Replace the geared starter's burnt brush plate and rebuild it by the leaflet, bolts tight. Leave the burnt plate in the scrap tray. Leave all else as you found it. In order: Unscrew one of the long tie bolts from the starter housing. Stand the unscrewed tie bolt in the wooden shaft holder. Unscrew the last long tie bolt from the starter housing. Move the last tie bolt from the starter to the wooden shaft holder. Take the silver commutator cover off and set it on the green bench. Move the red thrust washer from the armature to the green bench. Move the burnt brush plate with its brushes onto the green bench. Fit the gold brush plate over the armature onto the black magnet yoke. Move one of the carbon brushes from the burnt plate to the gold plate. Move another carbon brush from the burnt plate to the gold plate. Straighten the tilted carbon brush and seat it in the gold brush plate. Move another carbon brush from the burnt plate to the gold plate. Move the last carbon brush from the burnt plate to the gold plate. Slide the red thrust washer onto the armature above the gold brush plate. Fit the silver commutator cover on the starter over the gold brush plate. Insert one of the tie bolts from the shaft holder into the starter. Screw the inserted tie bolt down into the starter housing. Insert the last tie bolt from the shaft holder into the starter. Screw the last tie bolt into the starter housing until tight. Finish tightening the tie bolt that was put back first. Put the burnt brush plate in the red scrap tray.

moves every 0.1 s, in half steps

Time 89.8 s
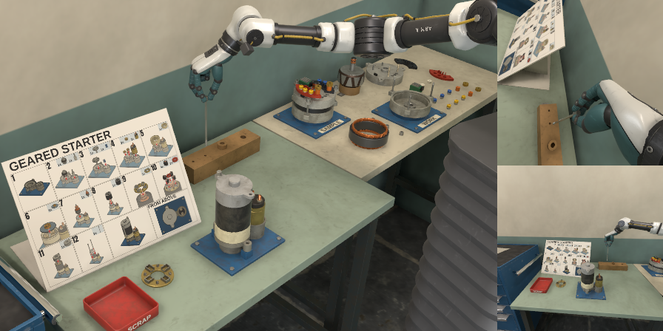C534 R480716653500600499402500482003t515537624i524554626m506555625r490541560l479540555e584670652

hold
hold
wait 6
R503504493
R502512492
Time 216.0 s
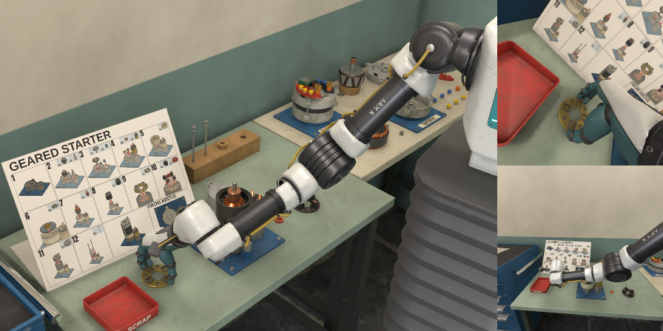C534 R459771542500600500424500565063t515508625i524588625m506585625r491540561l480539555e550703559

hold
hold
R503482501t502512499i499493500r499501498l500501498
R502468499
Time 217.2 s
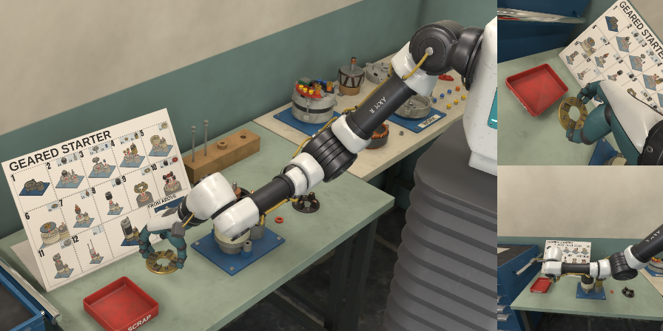C534 R465748528500600500409500540063t516508624i524588625m506585625r490542556l478541551e553704567

R542422420500462500500
R543426422499462498500
R545426421499462498500
R546430425500462500500
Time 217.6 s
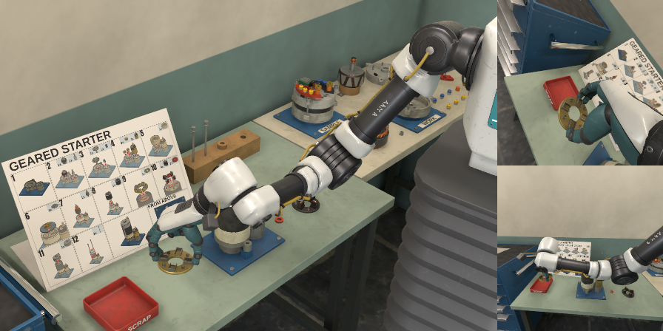C534 R474733512500600500401500515063t516508624i524588625m506585625r490542556l478541551e555706562

R546432429500464500500
R542438437500470500500
R533444446500474500500
R529452454500478500500
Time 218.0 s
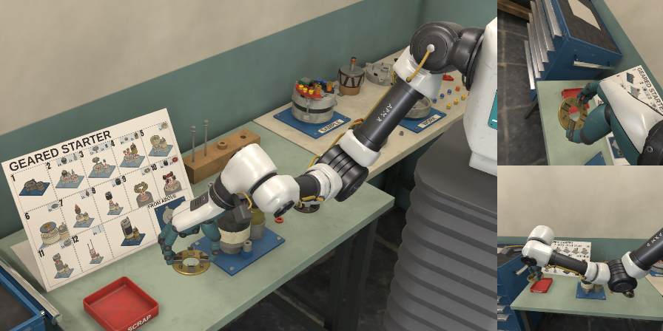C534 R482721499500600500400500492063t516508624i524588625m506585625r490542556l478541551e557707553

R524462464499484498500
R520470472499488498500
R511480485
hold
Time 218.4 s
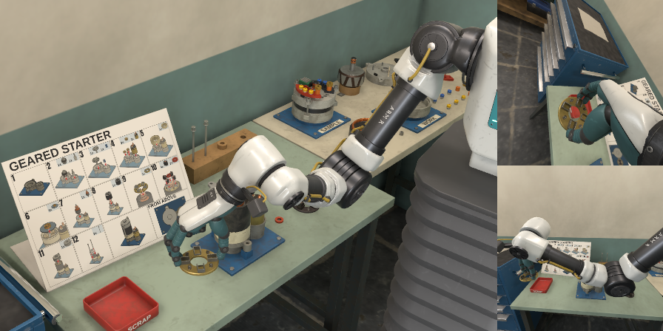C534 R485715493500600500401500483063t516508624i524588625m506585625r490542556l478541551e558706547

hold
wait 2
R504496499
hold
R504498499
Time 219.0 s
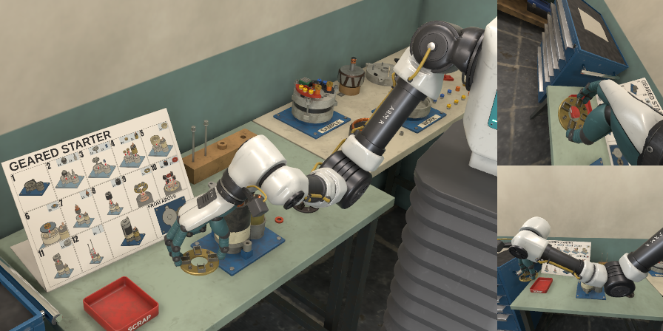C534 R485715493500600500401500483063t516508624i524588625m506585625r490542556l478541551e558706547

hold
hold
hold
Rt500511500i498492500r500501500l500501500 B500500499
B495500492
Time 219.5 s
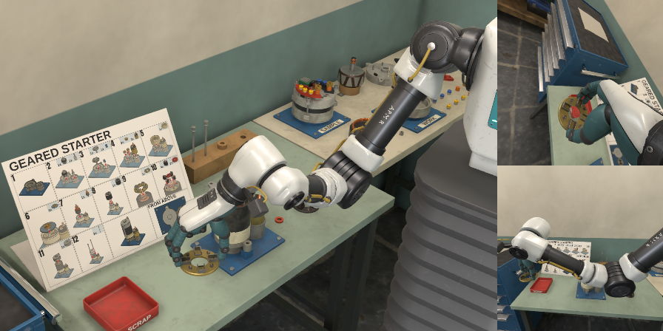C534 R485715493500600500401500483063t516508624i524588625m506585625r490542556l478541551e558706547

B488500477
B479500461
B472500447
B465501436
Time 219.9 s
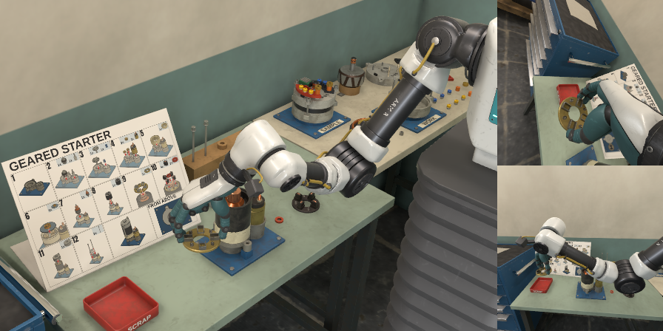C534 R486716514501600500400501493063t515508625i523588625m506585625r490543556l478542551e564707562

B462501430
B460501427
B462501430
B467502438
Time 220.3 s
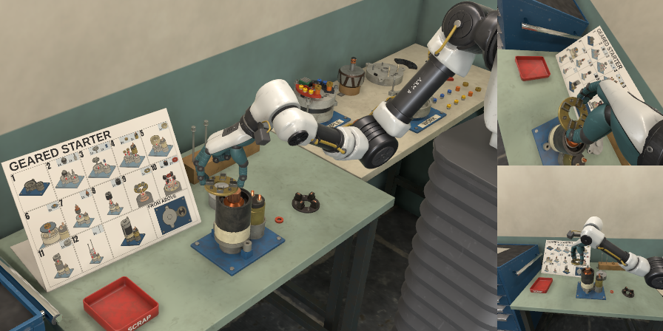C534 R495715560500600500401500514063t515508625i523588625m506585625r490543556l478542551e581706589

R499498496501498502500 B472501448
R498498494 B479500460
B488500476
hold
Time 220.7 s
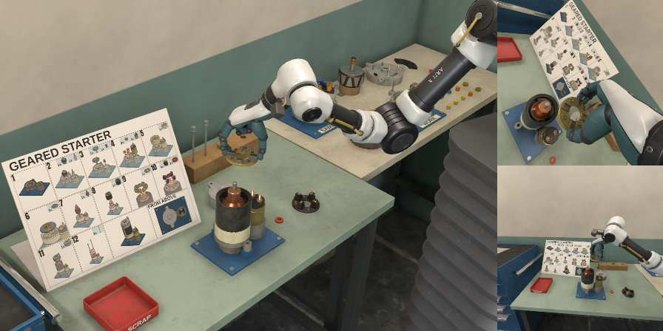C534 R505715584499600500403499525063t515508625i523588625m506585625r490543556l478542551e593707603

hold
hold
hold
hold
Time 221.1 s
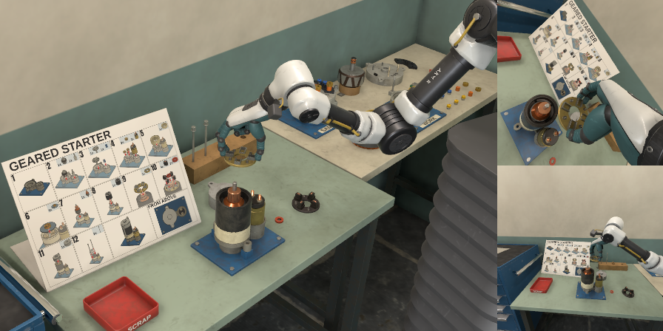C534 R504715583500600500403500525063t515508625i523588625m506585625r490543556l478542551e593707603

hold
R502492489500512500500
R496492473500526500500
R491492458500536500500
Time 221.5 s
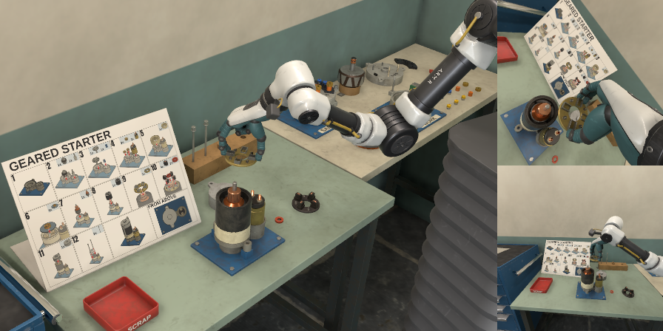C534 R504715582500600500406500533063t515508625i523588625m506585625r490543556l478542551e593706597

R492496452500538500500
R494504453500538500500
R496512459500538500500
R497518468501538502500
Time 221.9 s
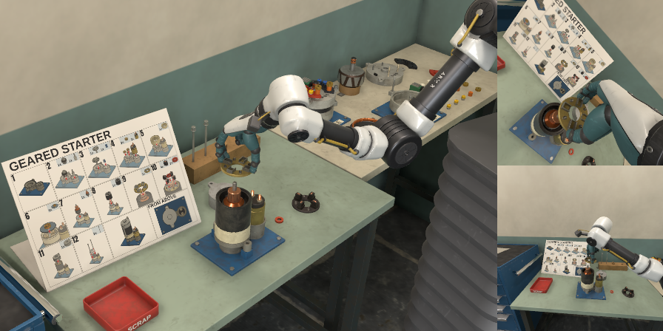C534 R502716573500600500418500557063t515508625i523588625m506585625r490543556l478542551e591703582

R497522475501534502500
R500528486500522500500
R501532494
R503530501500502500500
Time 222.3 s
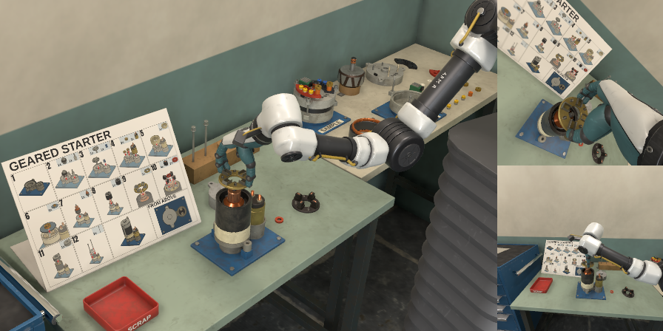C534 R501722569500600500429500570063t515508625i523588625m506585625r490543556l478542551e591702577

R504524499
R504510499
hold
R502496499
hold
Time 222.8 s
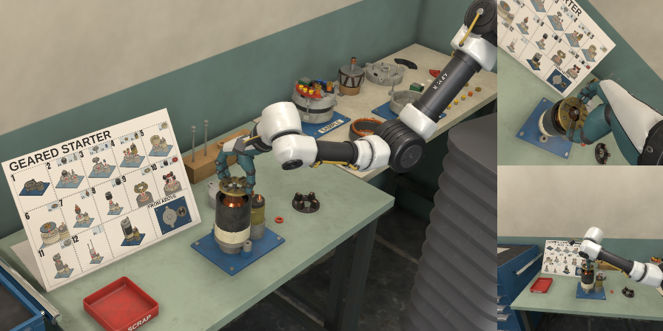C534 R501726569500600500429500570063t515508625i523588625m506585625r490543556l478542551e592702577

hold
hold
hold
R503494501
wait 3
R502498499t502511500i498492500
R501502497500502500500
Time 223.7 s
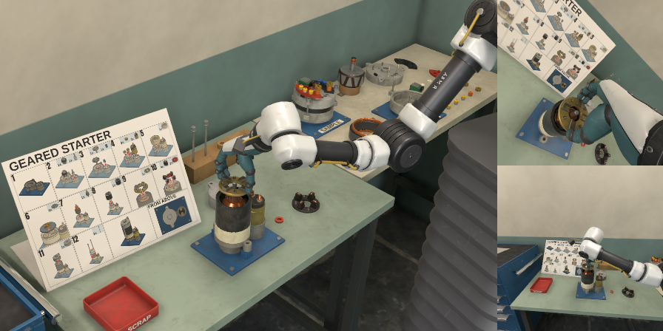C534 R501726570500600500429500570063t515508625i523588625m506585625r490543556l478542551e592702577

R501506497500504500500
R503508498
R503508498500502500500
R503508498
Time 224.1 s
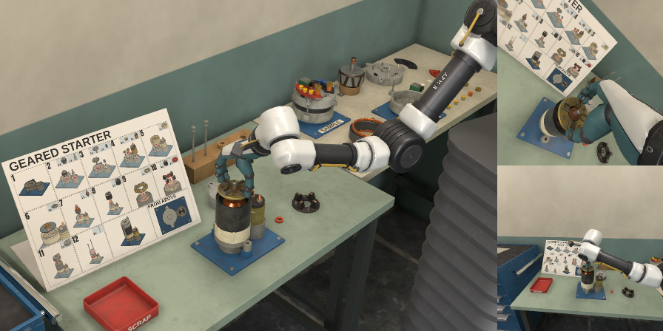C534 R501729569500600500430500572063t516508625i523588625m506585625r490543556l478542551e592702577

R502508499
R503510501
R503510501t500512499
R502508499
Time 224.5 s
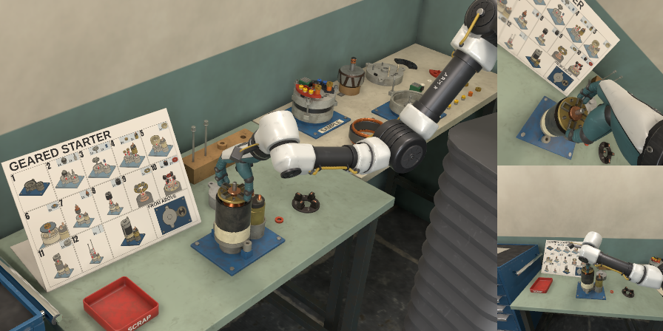C534 R501731569500600500430500572063t516508625i523588625m506585625r490543556l478542551e592703577

R503508498
R503508498
R504508499
R503504501
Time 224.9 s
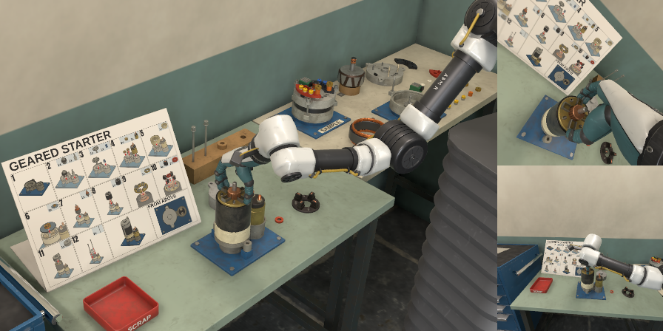C534 R501733569500600500430500572063t515508624i523588625m506585625r490543556l478542551e593703577

R502502499
hold
R502496499
hold
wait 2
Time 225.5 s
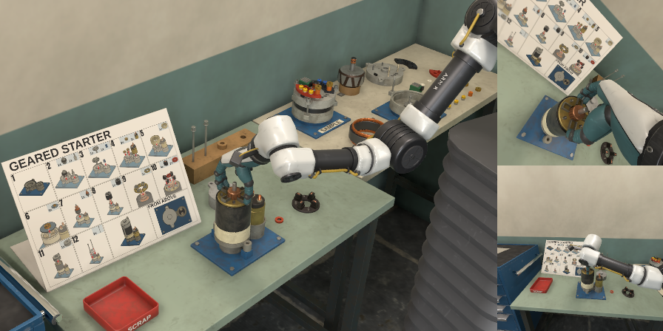C534 R501734569500600500430500572063t515508624i523588625m506585625r490543556l478542551e593703577

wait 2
Rt500509500i499494500m501497500
Rt500503500i500498500m500499500
Rt500499500i500501500m500501500
Rt500497500i500503500m500503500
Rt500495500i500505500m500505500
Rt501492500i500507500m500509500r500499502l500498503
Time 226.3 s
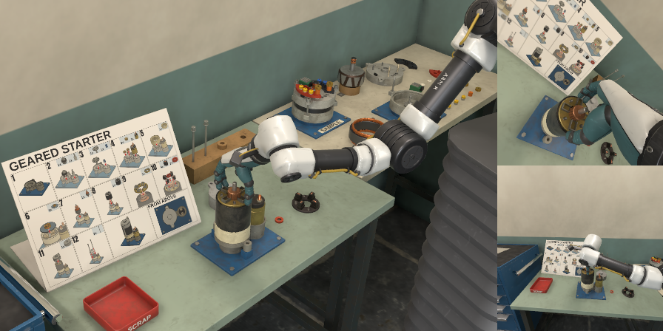C534 R501734569500600500430500572071t515504624i523592625m506589625r490543556l478542551e593703577

Rt500495500i501503500m500507500r500498506l500499503
Ri501500500m500504500r500499504l500499504
Rr500499503
R503488498m500499500r500500502l501498504
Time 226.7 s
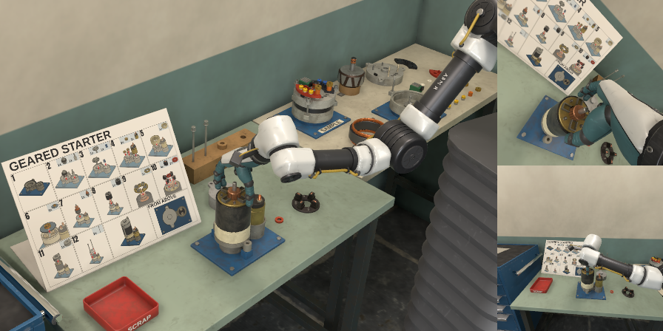C534 R501734569500600500430500572079t515500624i524594625m506594625r490541561l478541555e593703577

R503480498
R502470499r500500502l501499503
R503468501r500500502
R503476501r500500502l500500502
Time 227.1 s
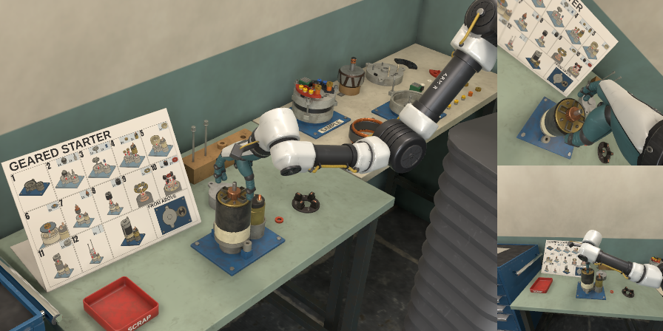C534 R501729569500600500430500572079t515500624i524593625m506593625r490541564l479539558e592702577

Rr500500502
hold
Rr500499501
hold
Rm500499500
Rt500497500i497504500m499487497
Rt500493500i494508500m499464483
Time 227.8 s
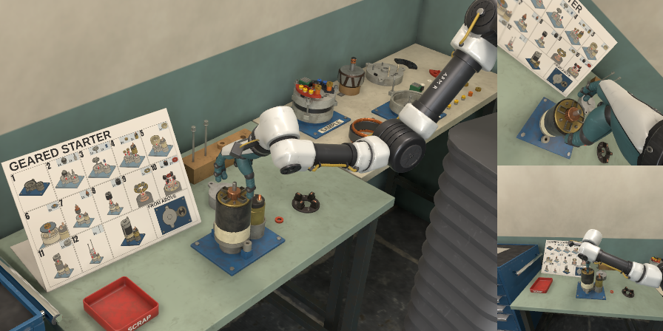C534 R501728569500600500430500572078t515499624i523594625m506590625r490540566l478539560e592702577

Rt500490499i493510499m500456463
Rt501491499i494508498m501465458
Rm501485470
hold
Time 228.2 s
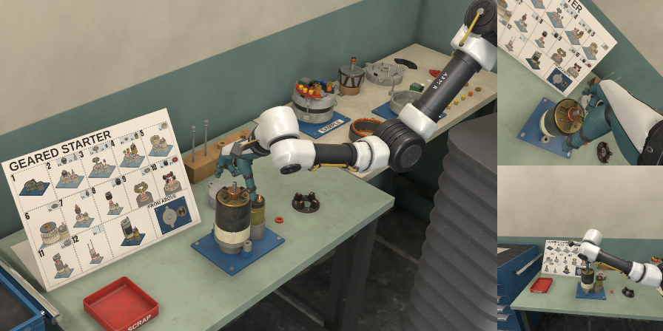C534 R501728569500600500430500572071t515488623i516605624m506544582r490540566l478539560e592702577

Rt500499500m500499493
Rm500500495
R507494507501494502500t500516502i500488502
R512490521501478502500t500513502
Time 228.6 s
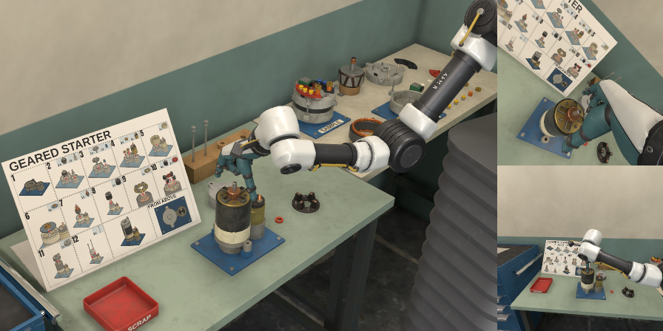C534 R501728570500600500429500571069t515490623i515603624m506544575r490540566l478539560e592703577

R517488532500466500500t500514501i500487501
R519486535500462500500i500489500
R520488532500462500500i500489500
R518490529500460500500i500489500
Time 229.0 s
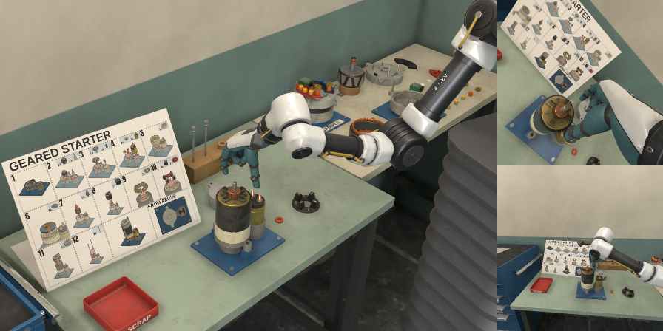C534 R504726577500600500414500551045t515505627i515586626m506544574r490540566l478539560e596708588

R518492526500460500500t500501498i500489500
R517492525500460500500t500508499i500489500
R516494523500462500500t500510500i500488500
R515494521500462500500t500511500i500488500
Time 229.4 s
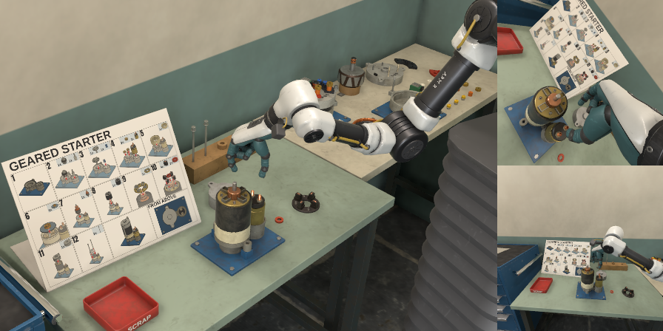C534 R507725582500600500403500525033t515511624i515573626m506544574r490540566l478539560e600710602

R516496520500462500500t500511500i500494500
R516496520498462501500t500510500i500495500
R515498519500460500500t500510500
R516500516500460500500t500501499i500497499
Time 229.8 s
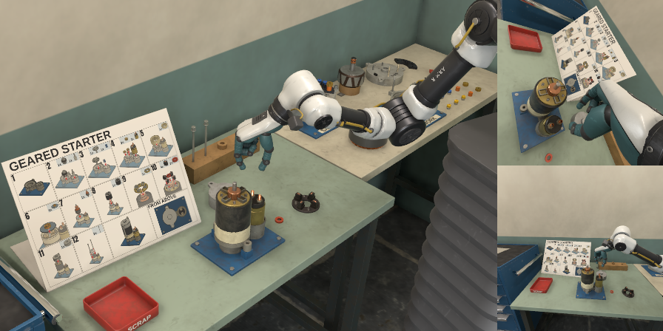C534 R510725586500600500400500497017t515523625i516565626m506544574r490540566l478539560e602708618

R516502516500462500500t500504499i500494498m500500499r500500499l501500499
R516504516500462500500t499505500i499500500m501500500r500500501l501500500
R515504514500462500500t499504500m501500500
R515504514500460500500t500503501m500500501r500500501
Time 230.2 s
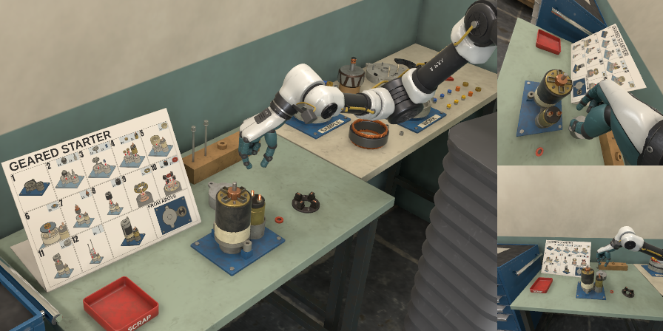C534 R513727590499600501404500470011t515528624i515563625m507544574r490540566l479539559e603702635

R516504513497462499500t500502500i500501500
R516506513497462499500
R516506513500462500500
R516508513500460500500
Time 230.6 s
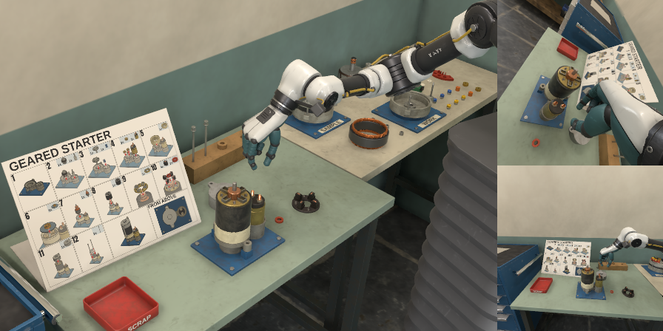C534 R516728593499600500416500445010t515529624i515564625m506544575r490540566l479539560e603692650

R518508512500462500500
R519510514500462500500
R519512514500462500500
R517514515500460500500
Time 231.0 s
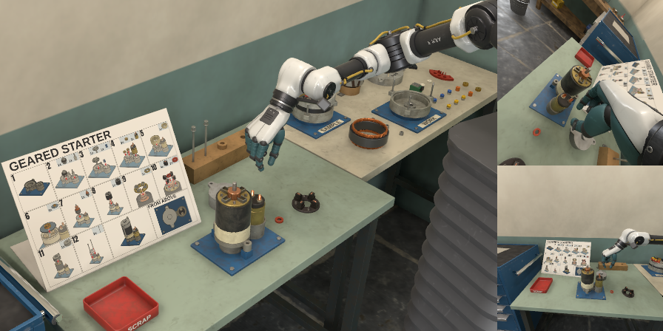C534 R520731596499600500434500425010t515529624i515564625m506544575r490540566l479539560e601680659

R519514514500460500500
R519514514500460500500
R521514512500460500500
R522514514500462500500
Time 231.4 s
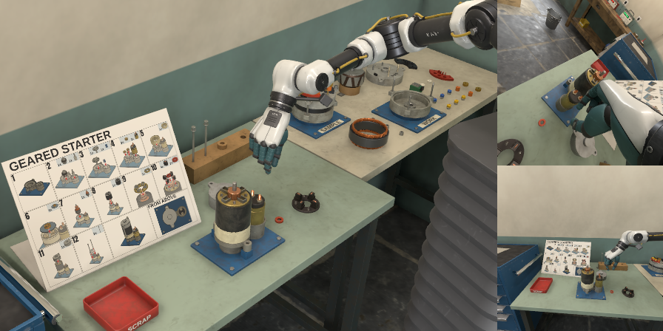C534 R523734599499600500458500409010t515529624i515564625m506544575r490540566l479539560e599673663

R525516515502462499500
R523518516502460499500
R525518515500460500500
R525518515500460500500
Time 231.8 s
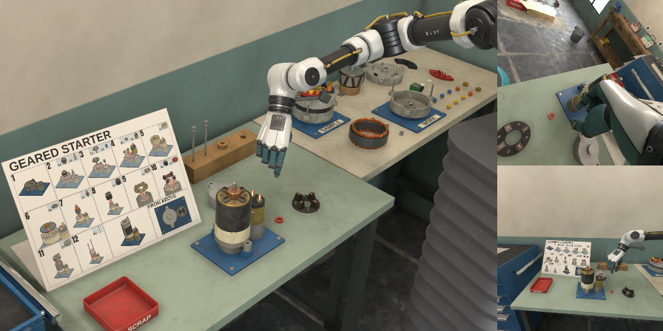C534 R528738602499600500484500401010t515529624i515564625m506544575r490540566l479539560e598673662

R527520518500460500500
R529522517500460500500
R529522517500462500500
R530524518502462499500
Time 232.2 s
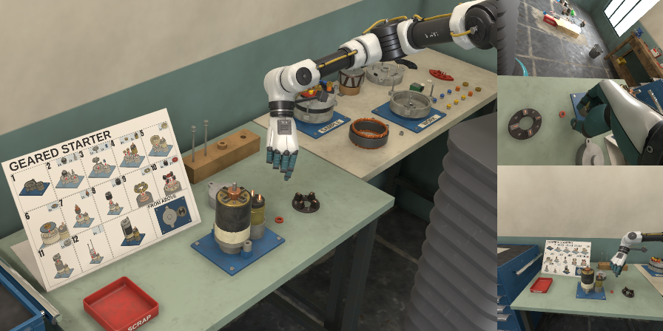C534 R533743606499600500511500401010t515529624i515564625m506544575r490540566l479539560e598676661

R531526520502460499500
R532526522502460499500
R533526523500462500500
R536528524500462500500
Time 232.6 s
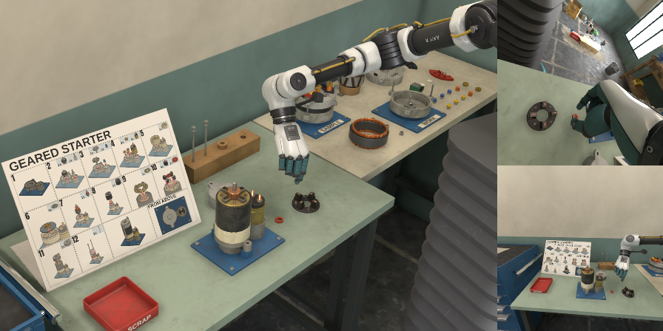C534 R539749611499600500538500408010t515529624i515564625m506544575r490540566l479539560e599680658

R537532526502460499500
R538532527502460499500
R538532527500462500500
R541534528500462500500
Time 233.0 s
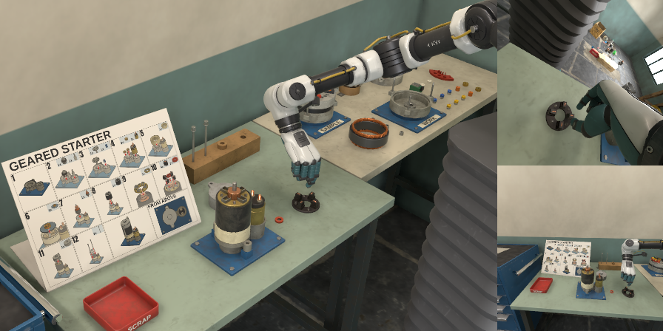C534 R547756617500600499562500422010t515529624i515564625m506544575r490540566l479539560e601685656

R536532524503464501500
R530526518503466501500
R519522514500474500500
R509520506
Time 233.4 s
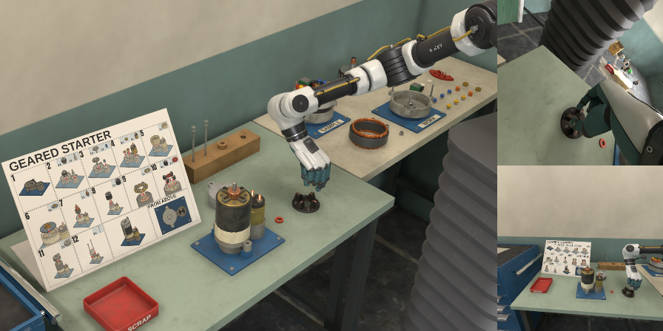C534 R553762621499600500579500438010t515529624i515564625m506544575r490540566l479539560e604689653

R503516501
hold
hold
hold
hold
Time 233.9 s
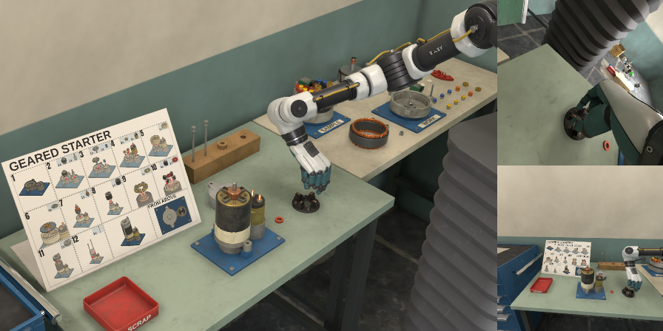C534 R553765622500600500579500439010t515529624i515564625m506544575r490540566l479539560e604691651

hold
R501498497
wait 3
R498504497502496499500
R498512497502492499500
